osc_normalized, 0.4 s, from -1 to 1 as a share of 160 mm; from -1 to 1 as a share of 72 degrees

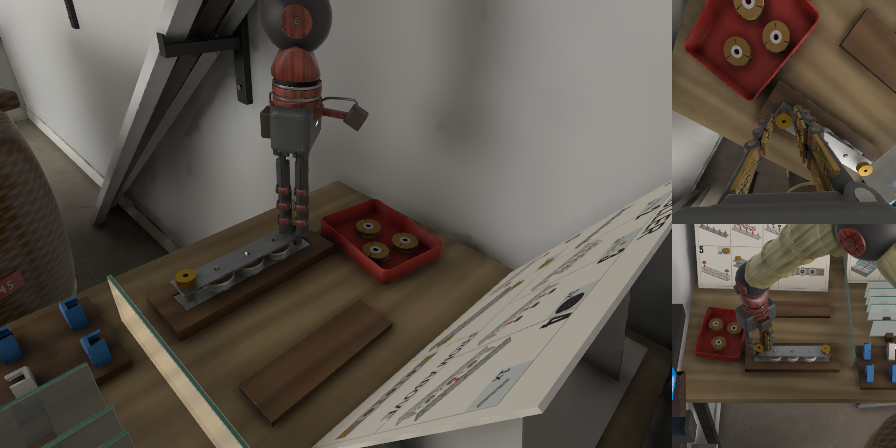R 527 271 69, 0 0 -100, 27 -96 0, 33. Camera 790 -201 418, -32 76 -56, 91 42 5

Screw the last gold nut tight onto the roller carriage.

[0.000, 0.000, 0.000, 0.000, 0.000, 0.000, 0.79]
